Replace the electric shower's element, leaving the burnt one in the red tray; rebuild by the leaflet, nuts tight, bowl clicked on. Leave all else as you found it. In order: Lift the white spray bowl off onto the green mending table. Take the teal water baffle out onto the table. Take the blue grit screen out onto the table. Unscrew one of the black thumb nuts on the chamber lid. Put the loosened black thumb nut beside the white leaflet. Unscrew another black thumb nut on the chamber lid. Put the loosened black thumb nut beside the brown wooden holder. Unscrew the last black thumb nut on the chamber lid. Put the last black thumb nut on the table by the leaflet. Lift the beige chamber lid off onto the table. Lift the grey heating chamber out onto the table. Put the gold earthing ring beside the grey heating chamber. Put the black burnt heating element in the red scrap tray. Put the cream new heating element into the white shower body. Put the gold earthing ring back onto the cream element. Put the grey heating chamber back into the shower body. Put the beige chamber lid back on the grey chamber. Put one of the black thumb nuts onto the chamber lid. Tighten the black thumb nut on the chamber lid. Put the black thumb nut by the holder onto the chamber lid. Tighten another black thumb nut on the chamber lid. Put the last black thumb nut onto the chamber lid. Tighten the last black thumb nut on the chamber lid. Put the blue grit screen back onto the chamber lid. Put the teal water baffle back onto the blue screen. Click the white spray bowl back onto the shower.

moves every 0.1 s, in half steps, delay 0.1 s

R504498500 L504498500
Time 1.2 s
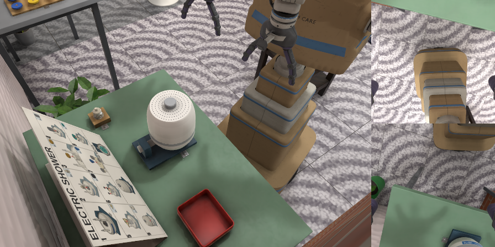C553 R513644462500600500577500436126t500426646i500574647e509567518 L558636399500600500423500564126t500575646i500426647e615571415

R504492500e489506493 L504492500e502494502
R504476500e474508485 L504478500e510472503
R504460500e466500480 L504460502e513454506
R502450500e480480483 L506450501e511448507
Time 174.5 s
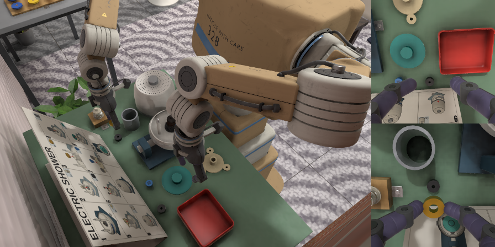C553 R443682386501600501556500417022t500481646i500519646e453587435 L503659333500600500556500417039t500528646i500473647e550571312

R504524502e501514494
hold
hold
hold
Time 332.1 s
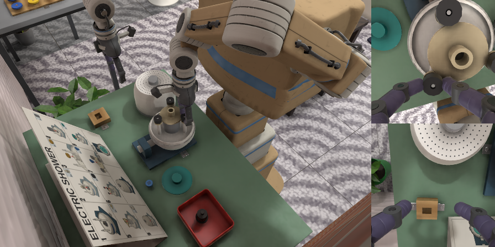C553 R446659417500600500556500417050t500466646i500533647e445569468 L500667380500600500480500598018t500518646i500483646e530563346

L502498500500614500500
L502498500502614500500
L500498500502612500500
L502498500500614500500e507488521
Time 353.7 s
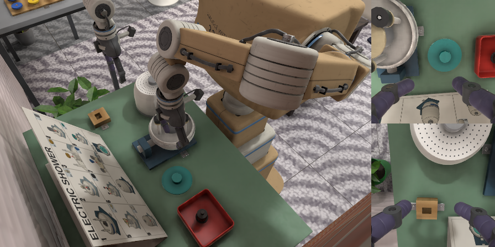C553 R446659417500600500556500417050t500466646i500533647e445569469 L493659354500600501556500417044t500531646i500470646e536570326

L506590467e489552476
L504592482e482556486
L505590493
L504580499
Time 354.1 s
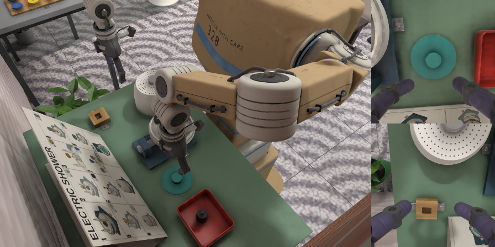C553 R446659417500600500556500417050t500466646i500533647e445569469 L494682347501600500556500417044t500531646i500470646e533585320

L502564502
L502542502
L502520502
hold
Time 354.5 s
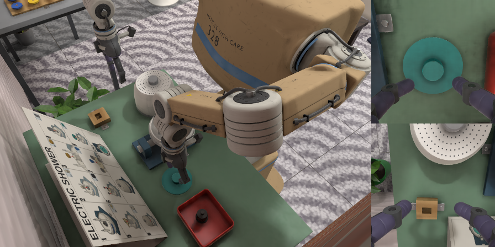C553 R446659417500600500556500417050t500466646i500533647e445569469 L494692347500600500556500417044t500531646i500470646e530592320

hold
hold
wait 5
L504514502
L505530505
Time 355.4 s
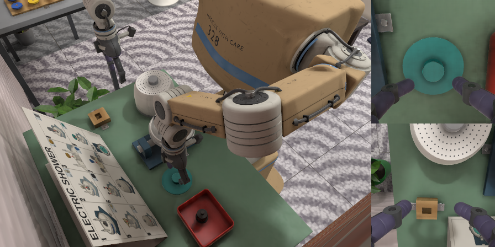C553 R446659417500600500556500417050t500466646i500533647e445569469 L494692347500600500556500417044t500531646i500470646e530593320

L503536504
L504534502
L502520502
L502504500
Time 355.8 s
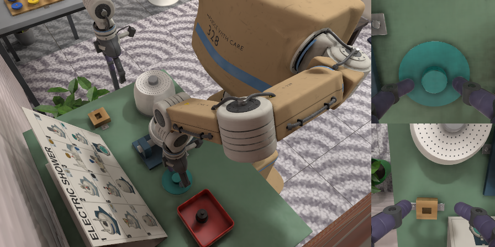C553 R446659417500600500556500417050t500466646i500533647e445569469 L494700348500600500556500417044t500531646i500470646e528598321

hold
hold
L502498500t500495500i500505500
Lt500499500i500502500
Lt500493499i500511498
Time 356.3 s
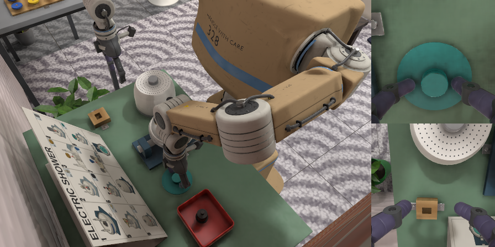C553 R446659417500600500556500417050t500466646i500533647e445569469 L494700348500600500556500417039t500528646i500473646e529598320

Lt500496500i500504500
Li500503501
Lt500497501i500502501
Lt500496501i500504501
Lt500499500i500502500
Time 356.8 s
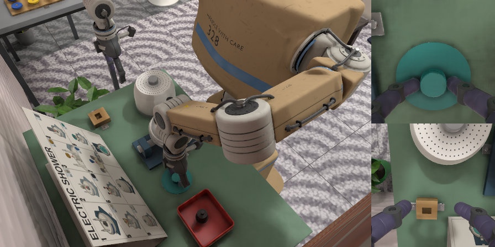C553 R446659417500600500556500417050t500466646i500533647e445569469 L494700348500600500556500417029t500523647i500478647e529598320

Lt500493497i500512496
Lt500485494i500522491
Lt500481492i500528487
Li500527488
Lt500481493i500527488
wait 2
L502480500
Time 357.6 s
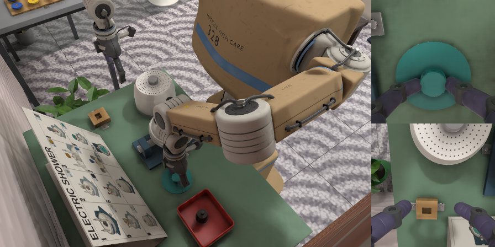C553 R446659417500600500556500417050t500466646i500533647e445569469 L494701348500600500556500417025t500521645i500480646e529598320

L502458500
L502434500e513454496
L504416500e516440500
L504404500e520434502
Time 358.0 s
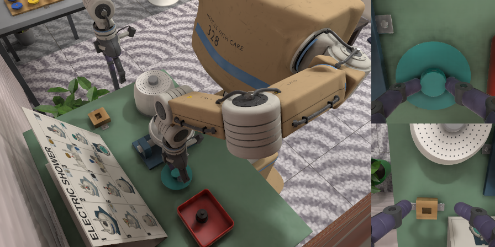C553 R446659417500600500556500417050t500466646i500533647e445569469 L494691347500600500556500417025t500521645i500480646e530593320

L502396500e524434503
L502394500e525436507
L501398504e525440511
L499402520e515444524
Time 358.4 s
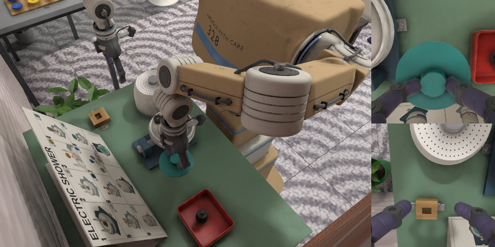C553 R446659417500600500556500417050t500466646i500533647e445569469 L494666348499600500556500417025t500521645i500480646e537575321

L497410542e504450535
L493442570e484468548
L491472592
L489490601
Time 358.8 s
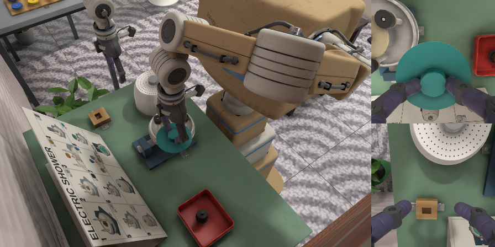C553 R446659417500600500556500417050t500466646i500533647e445569468 L493653361500600500556500417025t500521645i500480646e535567330

L489494601
L492498594
L494502584
L497512556
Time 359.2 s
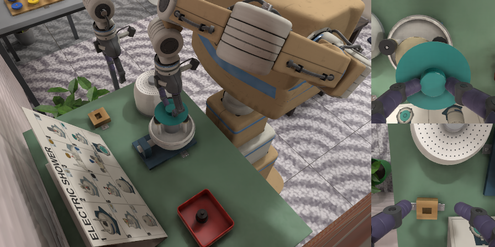C553 R446659417500600500556500417050t500466646i500533647e445569468 L490653380500600499556499417025t500521645i500480646e529568341

L500518528
L501512510
L502504502
hold
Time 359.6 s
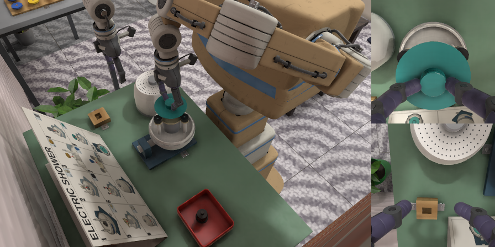C553 R446659417500600500556500417050t500466646i500533647e445569468 L490656385500600500556500417025t500521645i500480646e525570347

hold
L502504498502500502500
L502510496
L505512495
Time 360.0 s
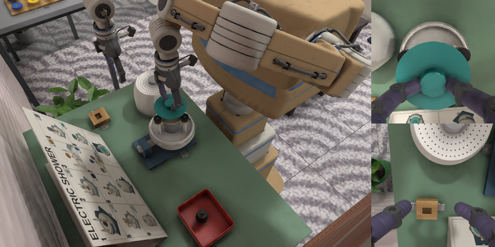C553 R446659417500600500556500417050t500466646i500533647e445569469 L489658385499600501556501417025t500521645i500480646e525571346

L504512497
L504512500
L504510500
L502506498
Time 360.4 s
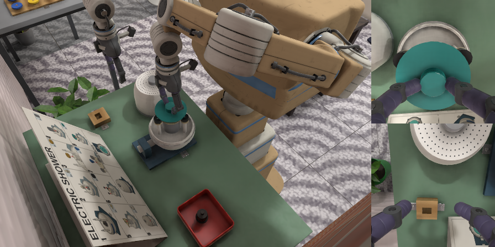C553 R446659417500600500556500417050t500466646i500533647e445569469 L490661385499600501556501417025t500521645i500480646e524573346

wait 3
Lt500487496i500520493
Lt500496499i500506499
Lt500501500i500499500
Lt500503500i500497500
Lt500505500i500495500
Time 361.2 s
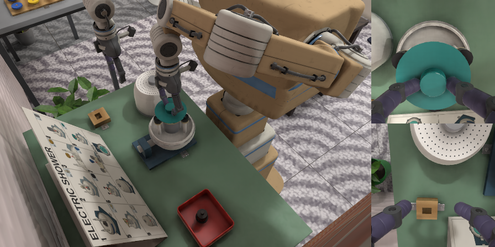C553 R446659417500600500556500417050t500466646i500533647e445569468 L490661385499600501556501417029t500523646i500477646e524573346

Lt500508500i500492500
Lt500506500
Lt500503500i500496500
hold
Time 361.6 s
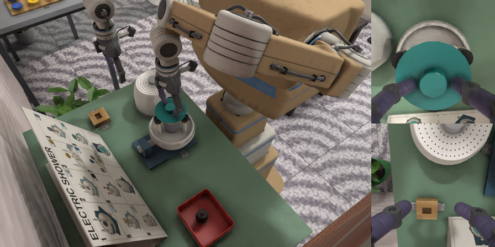C553 R446659417500600500556500417050t500466646i500533647e445569468 L490661385499600501556501417043t500530646i500471646e524573346

hold
R516496504 L504480500
R533496510 L504462499e513474506
R552496519 L505446495
R565498524 L508444483
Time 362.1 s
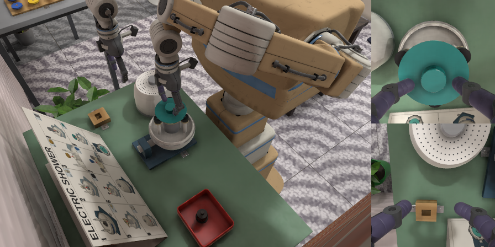C553 R450659419500600500556500417050t500466646i500533647e445568470 L490656385499600500556501417044t500531646i500470646e526569346

R579500528 L516458452
R583504529 L524484418
R577512526 L529496399
R564520522 L531500395
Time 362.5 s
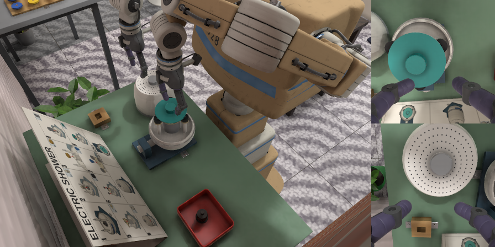C553 R464660424499600499556500417050t500466646i500533647e446567470 L492650375499600501556501417044t500531646i500470646e532566338

R537526513500498498500 L531500397e550496438
R513526506 L531502399e557484451
R502516502 L531502397e556488455
R502504500 L528506403
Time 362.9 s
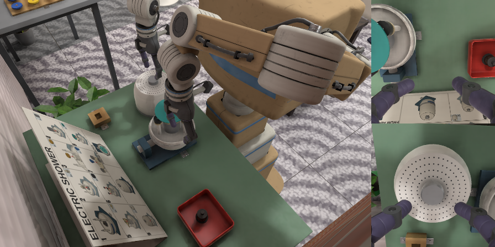C553 R473666427500600500557500418050t500466646i500533647e445570466 L499650350499600501556501417044t500531646i500470646e547564321

L527518417
L521528432
L511534463
L505534491
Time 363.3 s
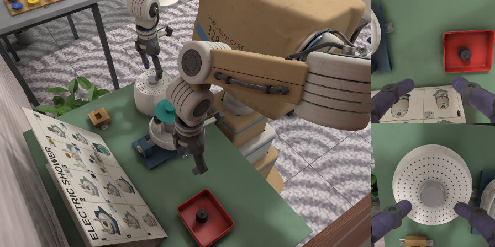C553 R473666427500600500557500418050t500466646i500533647e445570466 L504654334499600501556501417044t500531646i500470646e552567314

L502520502
L502504502
R502498502
hold
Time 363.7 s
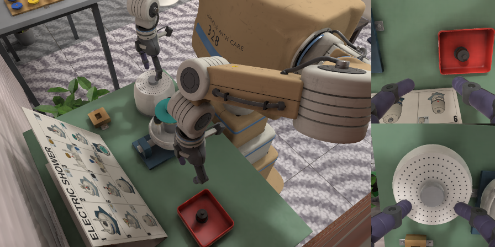C553 R473666427500600500557500418050t500466646i500533647e445570466 L504659332499600501556501417044t500531646i500470646e552570312

hold
hold
R502514502
R502530502500502500500
R500536500
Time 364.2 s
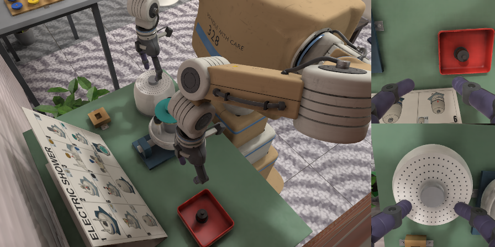C553 R473668427500600500557500418050t500466646i500533647e444573464 L504659332499600501556501417044t500531646i500470646e552570312

R500534500
R502520502
hold
hold
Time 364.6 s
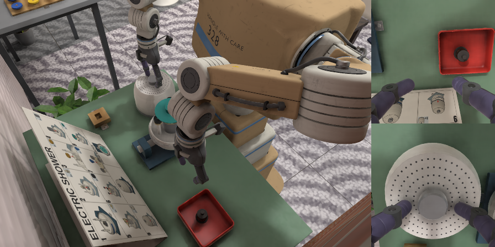C553 R472674427500600500556500417050t500466646i500533647e442577462 L504659332499600501556501417044t500531646i500470646e552570312

hold
Rt500506500i500494500
Rt500512500i500488500
Rt500512500i500488500
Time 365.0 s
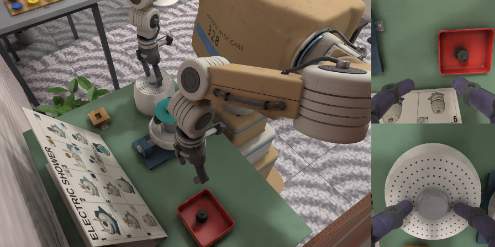C553 R472674427500600500556500417040t500472646i500528647e442577462 L504659332499600501556501417044t500531646i500470646e552570312

Rt500510497i500484495
Rt500523490i500466484
Rt500534482i500452470
Ri500454472
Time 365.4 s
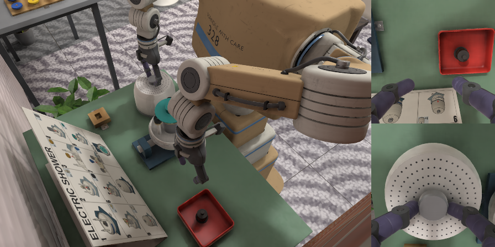C553 R472674427500600500556500417029t500477645i500523646e442577462 L504659332499600501556501417044t500531646i500470646e552570312

Rt500534482i500452470
hold
hold
R502476500
R502454500
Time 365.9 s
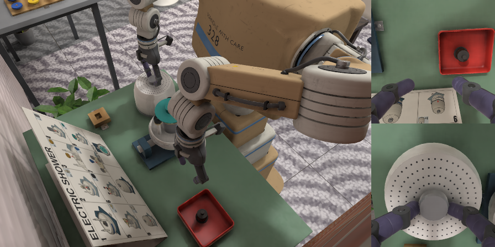C553 R472674427500600500556500417028t500478645i500523646e442577462 L504659332499600501556501417044t500531646i500470646e552570312

R502430502e520450531
R502410502e527440542
R502396500e532440546
R502392500e534446547
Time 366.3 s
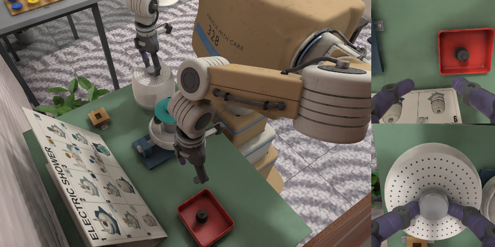C553 R472658427500600499556500417028t500478645i500523646e448564472 L504659332499600501556501417044t500531646i500470646e552570312

R502388500e537450543
R505388495e540452531
R513398475e544456500
R522414452e549460466
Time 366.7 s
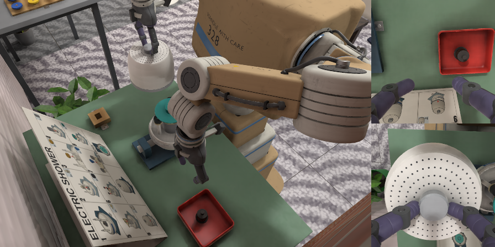C553 R473635426500600499556499417028t500478645i500523646e457553478 L504659332499600501556501417044t500531646i500470646e552570312

R534444426e547470431
R540474408e544482409
R543490401e545492401
R543496401e551500402
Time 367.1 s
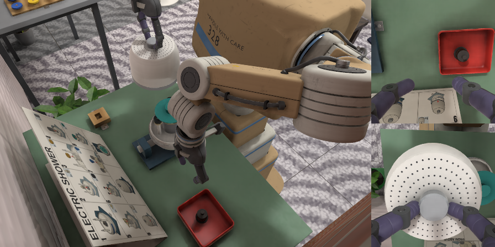C553 R480625410500600500556500417028t500478645i500523646e467548461 L504659332499600501556501417044t500531646i500470646e552570312

R545498401e558506405
R542504408
R531534431
R517568458
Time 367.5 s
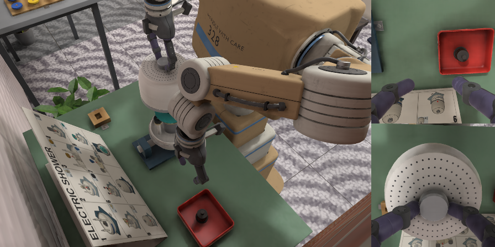C553 R488626389500600501556501417028t500478645i500523646e478551443 L504659332499600501556501417044t500531646i500470646e552570312

R506586483
R502588498
R501570504
R501548504
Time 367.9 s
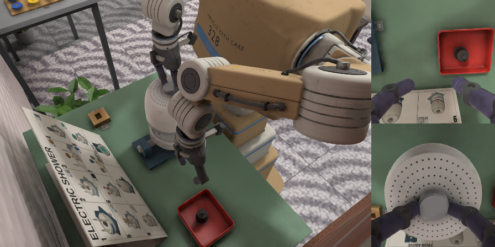C553 R490645385500600501556500417028t500478645i500523646e472561436 L504659332499600501556501417044t500531646i500470646e552570312

R502522502
R500506504
R500498504
hold
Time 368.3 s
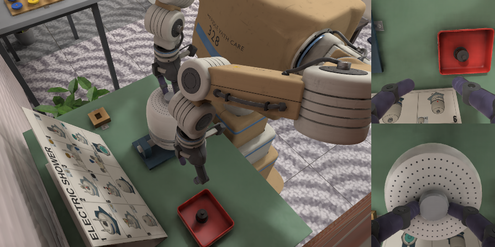C553 R490649385500600500556500417028t500478645i500523646e470562435 L504659332499600501556501417044t500531646i500470646e552570312

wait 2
R500498504
R499498506
R499496506
hold
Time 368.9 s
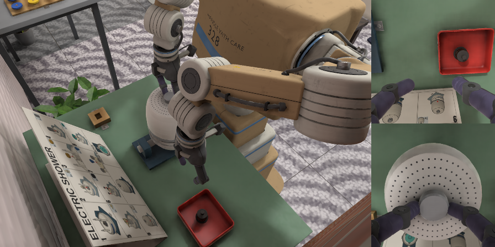C553 R490650385500600500556500417028t500478645i500523646e470563435 L504659332499600501556501417044t500531646i500470646e552570312

hold
hold
R501508504e504500497
R503518504e501508492
R504522502e497514490
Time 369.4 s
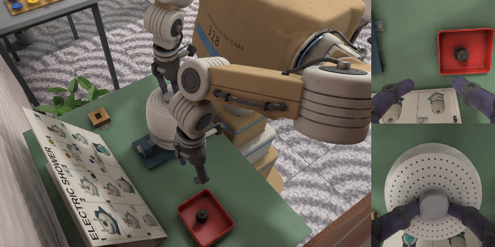C553 R490650385500600500556500417028t500478645i500523646e470562435 L504659332499600501556501417044t500531646i500470646e552570312

R502522502500500500500
R501512504
hold
hold
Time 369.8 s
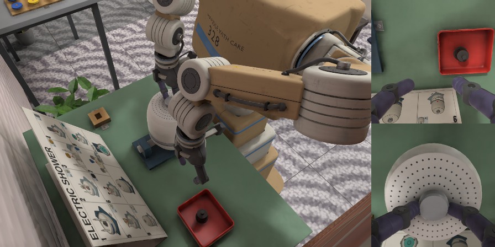C553 R490655385500600500556500417028t500478645i500523646e470565433 L504659332499600501556501417044t500531646i500470646e552570312

hold
R500502502
R500508502
R501510504
